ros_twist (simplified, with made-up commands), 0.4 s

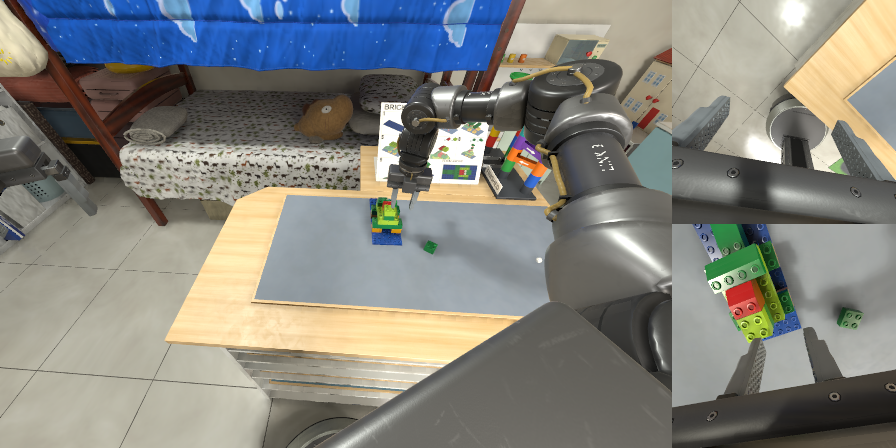R 552 -460 144, 0 0 -100, -58 -81 0, 42. L 592 260 360, 0 0 -100, 0 -100 0, 110. Base. Head -26 46. Camera 124 -34 650, 63 -30 -72, -44 -90 0

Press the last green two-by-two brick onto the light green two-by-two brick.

right_twist: {linear: {x: -0.181, y: -0.115, z: -0.090}, angular: {x: 0.00, y: 0.01, z: -0.80}}
right_gripper: {position: 0.047}
left_twist: {linear: {x: 0.000, y: -0.001, z: 0.000}, angular: {x: 0.00, y: 0.00, z: 0.00}}
left_gripper: {position: 0.110}
cmd_vel: {linear: {x: 0.000, y: 0.000}, angular: {z: 0.000}}
head: {pan: 0.00, tilt: 0.00}
